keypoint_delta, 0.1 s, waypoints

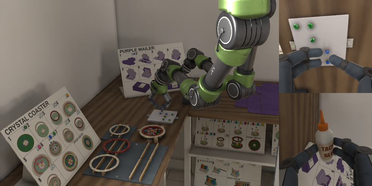R 75 614 1726, -98 21 1, -21 -98 -4, 26, tips 0 -22 145, 12 21 146, -12 22 146. L 70 718 1550, 3 100 -3, -89 4 45, 12, tips 0 15 130, 12 -14 131, -12 -14 131. Base. Camera 1546, -2 38 93, 100 5 0

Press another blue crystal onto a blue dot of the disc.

R500499499497486500503515501t500508498i500495499m500492498 L505533512495500503503500499t500500500i500500501m500500500 B499500500
